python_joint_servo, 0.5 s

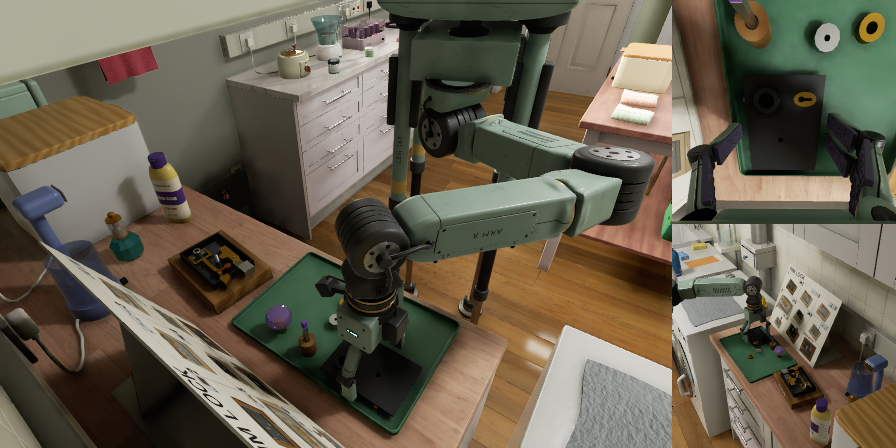R joints -48 99 84 100 80 94 53, 736 -19 24, 0 0 -100, -97 25 0, 100. Torso joints 553. Base. Camera 1054 85 549, -72 -33 -61, -38 93 -6
arm.servo_j([-0.846, 1.721, 1.471, 1.741, 1.405, 1.642, 0.920])
arm.gripper.move(0.100)
torso.move(0.553)
base.move(0.000, 0.000, 0.000)

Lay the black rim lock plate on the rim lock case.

arm.servo_j([-0.848, 1.717, 1.475, 1.743, 1.409, 1.638, 0.920])
arm.gripper.move(0.080)
